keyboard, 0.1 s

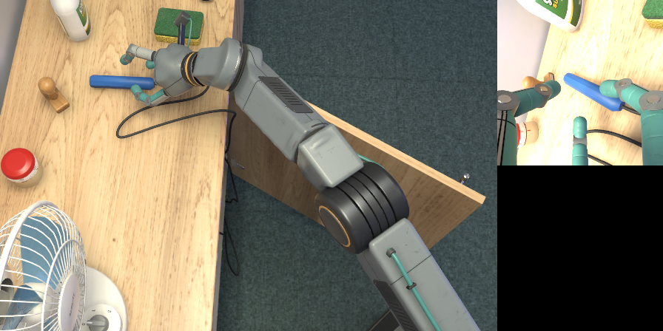R -213 979 586, -75 58 32, 53 82 -22, 51, tips 0 -33 147, 29 17 146, -29 16 147. Camera 1779, 0 93 37, 100 0 0

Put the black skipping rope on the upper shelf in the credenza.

> a4 f9 w2 x19 thumb 0 7 -2 index -9 -6 -3 middle 8 -6 -3
